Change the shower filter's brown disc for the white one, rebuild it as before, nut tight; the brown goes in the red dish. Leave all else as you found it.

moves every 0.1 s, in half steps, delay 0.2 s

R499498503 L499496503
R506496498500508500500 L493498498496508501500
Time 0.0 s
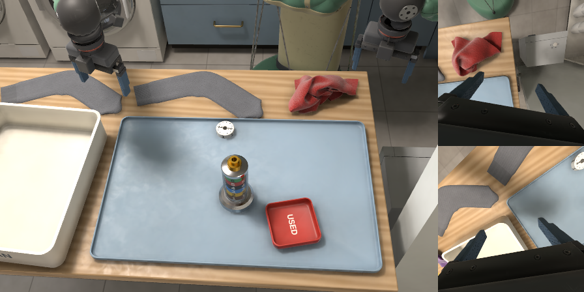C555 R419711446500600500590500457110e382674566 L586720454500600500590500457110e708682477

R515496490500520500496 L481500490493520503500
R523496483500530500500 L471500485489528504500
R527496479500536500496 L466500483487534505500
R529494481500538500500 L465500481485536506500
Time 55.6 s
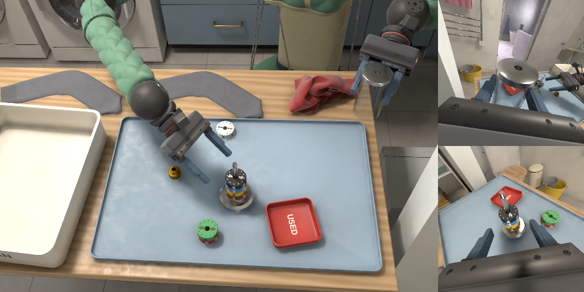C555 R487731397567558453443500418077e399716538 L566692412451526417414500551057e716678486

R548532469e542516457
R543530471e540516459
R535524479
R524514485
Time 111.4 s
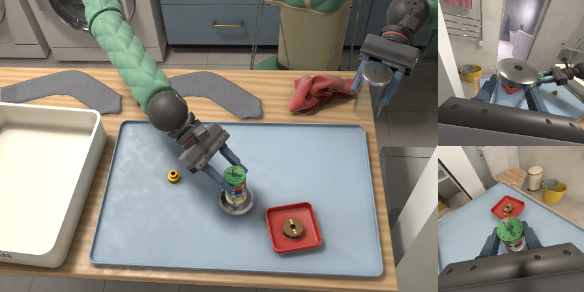C555 R498729386566557452441500419044e407698527 L566692412451526417414500551057e716677486

hold
hold
R496494506 L496494501
R476490522 L477496496
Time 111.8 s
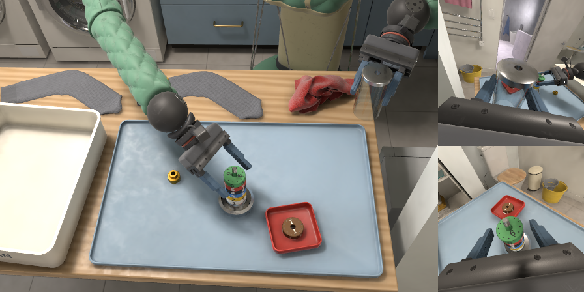C555 R498729386566557452441500419077e407698527 L566692412451526417414500551057e716677486

R454486536 L455496487
R433488544500498506500 L432496478
R432494547502494516497 L419496472
R444502534505490524500 L416496469e411454433
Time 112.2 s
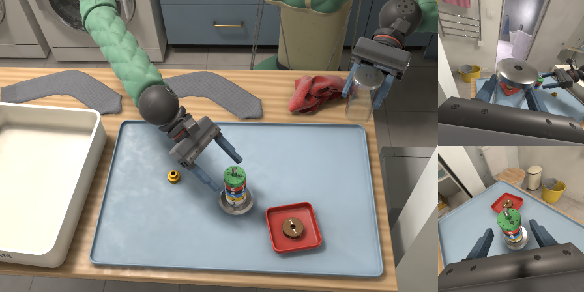C555 R491728391566558452441500419077e402698532 L560692409451526417414500551057e711674481

R463512520507488530500 L419496471e411456437
R471518515508486533500 L420494470
R471516513508486533496 L419494472
R469516514507486531500 L417496473
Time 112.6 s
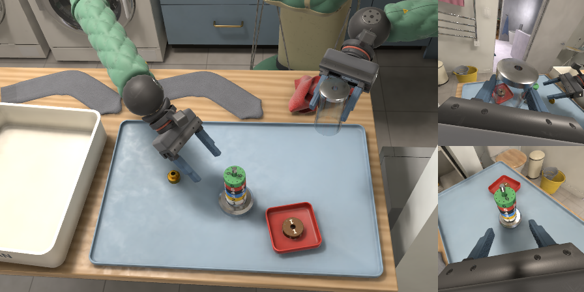C555 R480730397557571459449492415074e398692536 L542692402451526417414500550057e695664469

R468514516509486531500 L416494474
R468514516510484533500e528470472 L415494472e404480455
R469516514511484530496e529472470 L419494472e404482461
R471512513511484530500 L419496471e402488462
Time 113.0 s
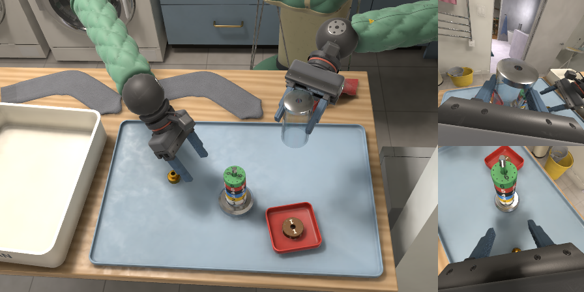C555 R473734399542585470461487409070e401685534 L523692395451526417414500551057e676658458

R469514514511482530500 L419496471e406492465
R467512514512482527500 L419496472
R468514516515482529496 L420498474
R469512514514482527500 L437520481
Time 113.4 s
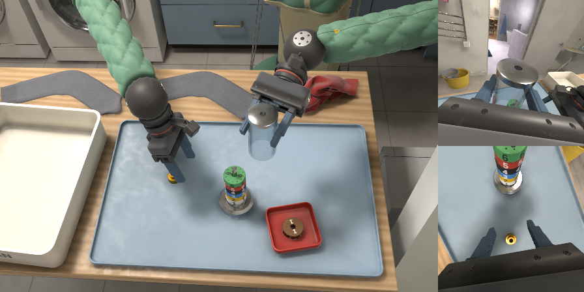C555 R466738402525595482476488404066e405677531 L505692387451526417414500550057e658654451

R471512513514482527500 L459540487
R473512514515484524500 L481548494
R477508513514486520500 L496540500
R486502509507492512500 L501532504
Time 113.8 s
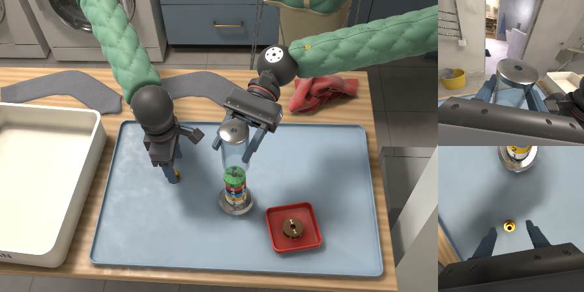C555 R460742404507600495491496400062e410673526 L493699383451526417414500550057e643656446

R493498505501498504500 L500522504
L498520505e482516492
L497518503
L499510503
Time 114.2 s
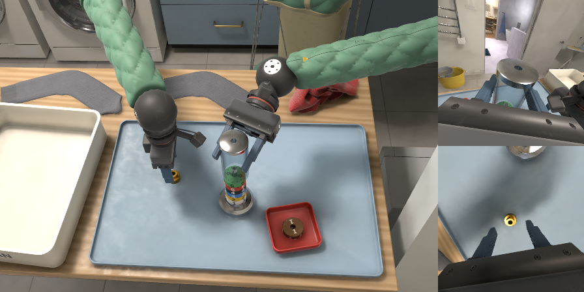C555 R457743405500600500497500400062e413671525 L493706382451526417414500551057e642661444

L501502502
hold
hold
hold
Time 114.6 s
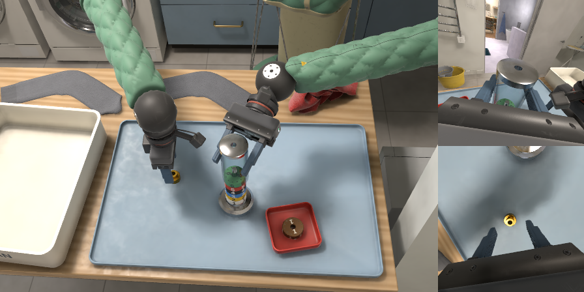C555 R457743405500600500497500400062e413671524 L493709382451526417414500550057e642662444

hold
hold
L497496503
hold
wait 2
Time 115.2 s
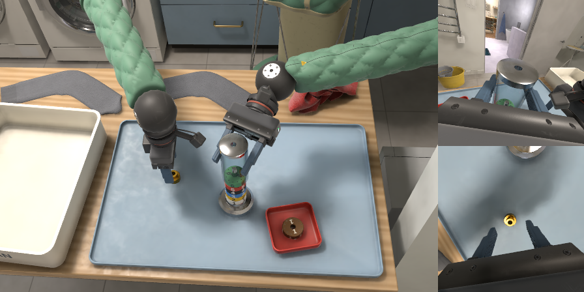C555 R457743405500600500497500400062e413671524 L493709382451526417414500551057e642662444

R501516504500500500496 L499518503
R503534503500500500491 L499542503
R501540504 L499556503
R499532503500500500497 L501554502
R499526503 L500546504e479532489
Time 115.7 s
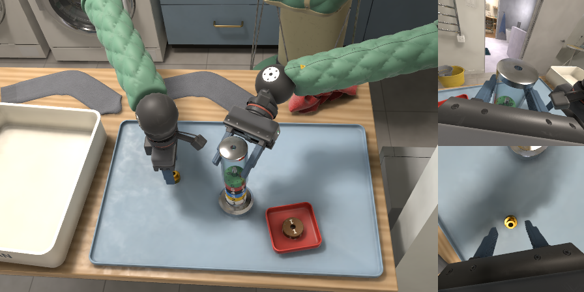C555 R457747405500600500497500400053e413674524 L493713383451526417414500550057e641664443

R501520504 L500538504
R500508504 L500528504
L501522502
L499514503
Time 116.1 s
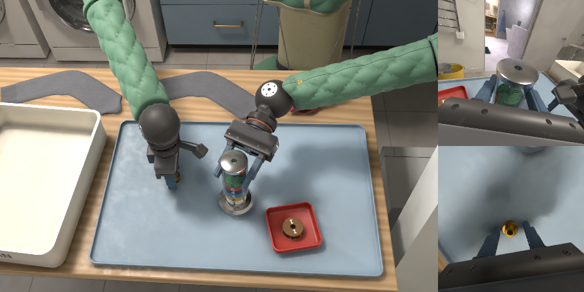C555 R457754405500600500497500400050e413677523 L493725382451526417414500550057e640670441

R501498502 L499516503
L499516503
L499514503
L499506503
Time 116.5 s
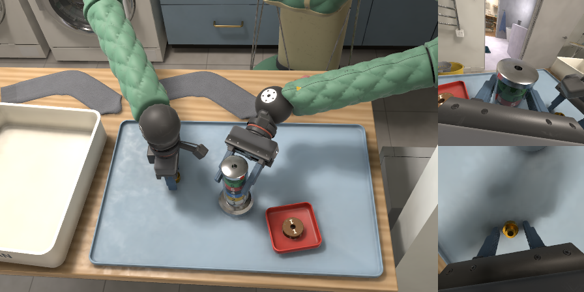C555 R457754405500600500497500400050e413677523 L493730383451526417414500550057e639674440

hold
hold
R499496503498500501460
R499496503498500501460
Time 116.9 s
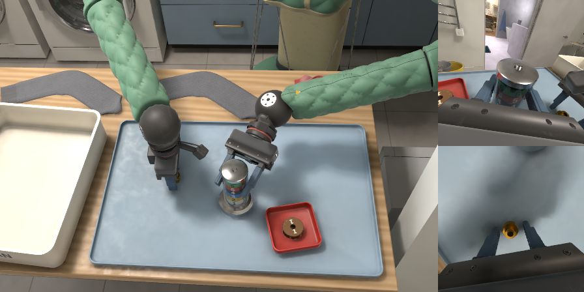C555 R457754405500600500497500400050e413677523 L493732382451526417414500550057e639675440

R499496503500500500460
R499496503500500500460
R499498503500500500490
R500498504500500500490
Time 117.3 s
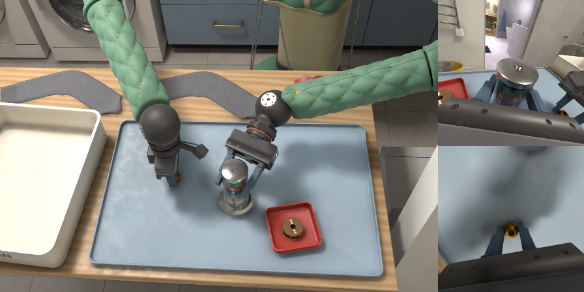C555 R457754405500600500497500400030e413677523 L493732382451526417414500550057e639675440

R501492504500500500490
R503468501500496500500 L499498503
R506440498500492500500 L499500503
R517426494500482500500e527478481 L501502504
R527424488500472500500 L501502504
R532428484500466500500
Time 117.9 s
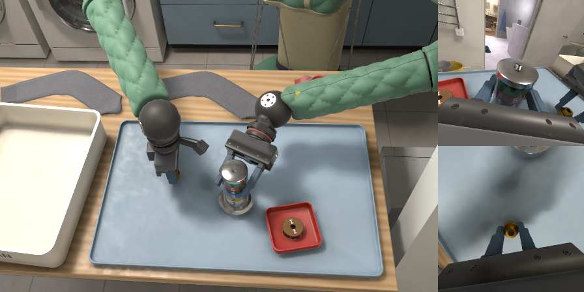C555 R458748405500600500500500400030e413674523 L493733382451526417414500550057e639675440

R532434484500466500500
R532440484500466500500
R532438484500464500500
R534442481500464500500
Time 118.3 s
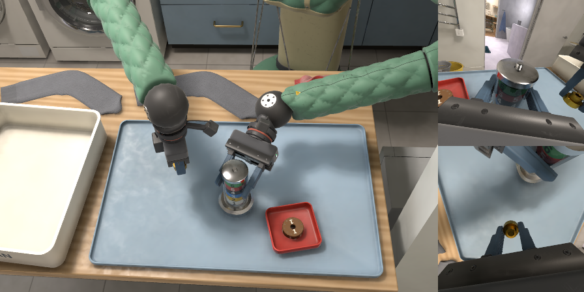C555 R464733401500600500523500403030e419668520 L493733382451526417414500551057e639676440

R537448480499466498500
R540456481500466500500
R544460480498466501500
R547466476498466501500
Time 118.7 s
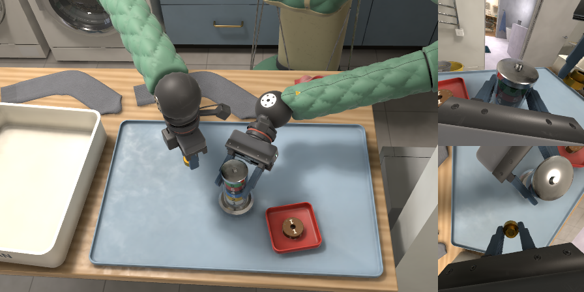C555 R472721397500600500548500412030e426664516 L493733382451526417414500550057e638676440

R548470474500466500500
R550478473500466500500
R552482474500466500500
R549488476500470500500
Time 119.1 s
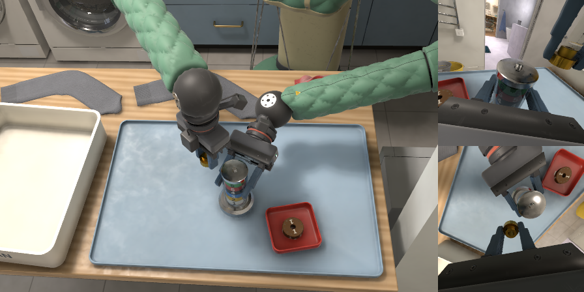C555 R483714391500600500569500428030e436663510 L493733382451526417414500550057e638676440

R540492481498476501500e559510469
R522496490497486499500
R506494500
hold
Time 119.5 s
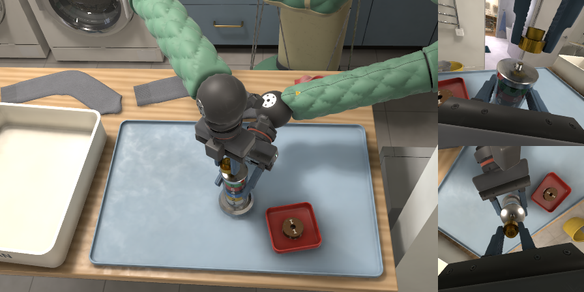C555 R493712385499600500584501445030e447663504 L493733382451526417414500550057e638676440

hold
R505504513
R510512522
R507514519
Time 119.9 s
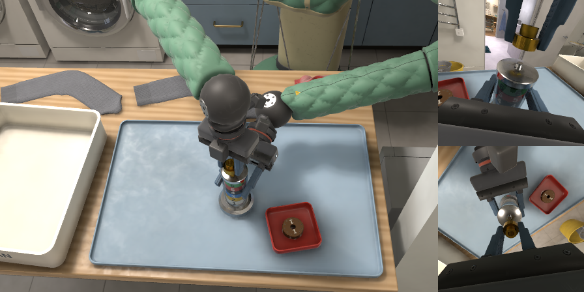C555 R494712385500600500585500447030e448663504 L493733382451526417414500551057e638676440

R502514510
R500514504
R500512504
hold
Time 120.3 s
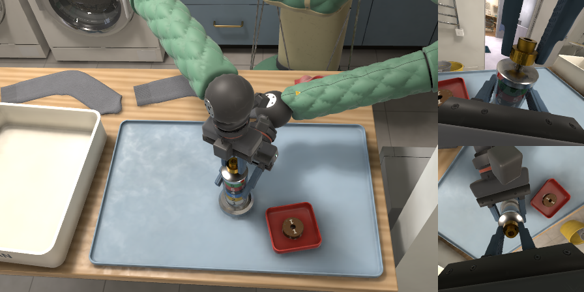C555 R496716387500600500585500447030e445664505 L493733382451526417414500551057e638676440

R499502503
hold
hold
R499502503500546500500
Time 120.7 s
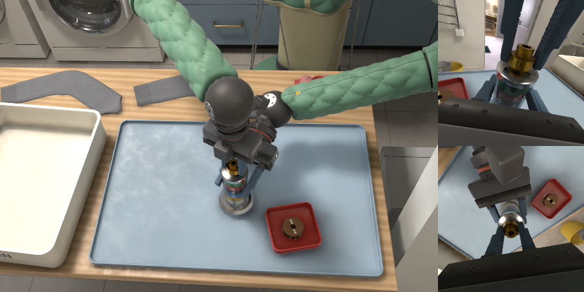C555 R496717388500600500585500447030e444665505 L493733382451526417414500550057e638676440

R499502503500592500500
R499502503500610500500
R499502503502610499500
R499502503502614499500e524498489
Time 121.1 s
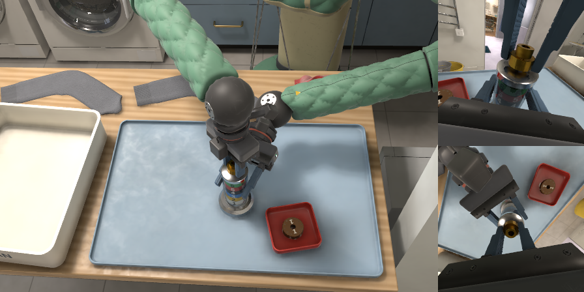C555 R496717388500600500555500416030e445664505 L493733382451526417414500550057e638676440

R499502503500612500500
R499502503501612502500
R499502503500612500500
R499502503500612500500
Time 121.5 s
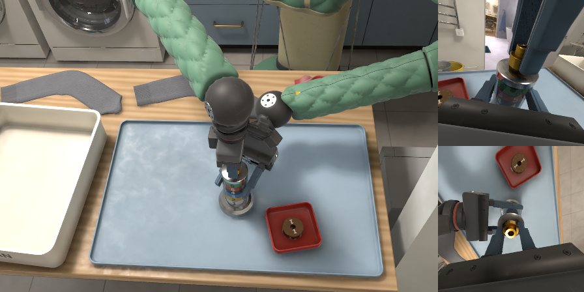C555 R496717388500600500474500403030e446660505 L493733382451526417414500550057e638676440

R499502503500614500500
R499502503500612500500e524494491
R499500503500610500500
R499500503500612500500
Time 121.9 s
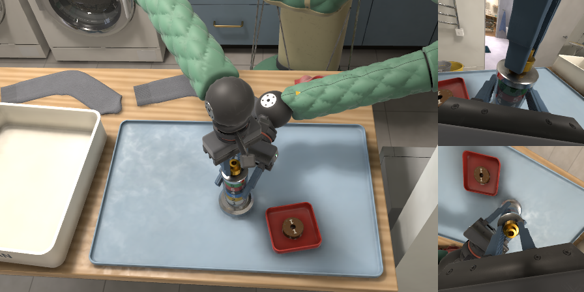C555 R496717388500600500411500454030e447657506 L493733382451526417414500550057e638676440

R499500503502612499500
R499500503502610499500
R499500503500610500500
R499500503500612500500e528494490
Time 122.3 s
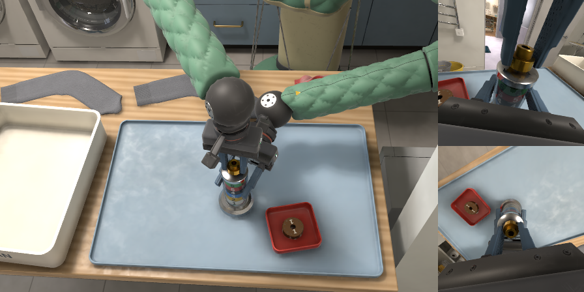C555 R496717388500600500406500535030e449652506 L493733382451526417414500550057e638676440

R499500503500612500500
R499500503500612500500
R499500503500614500500
R499500503500610500500
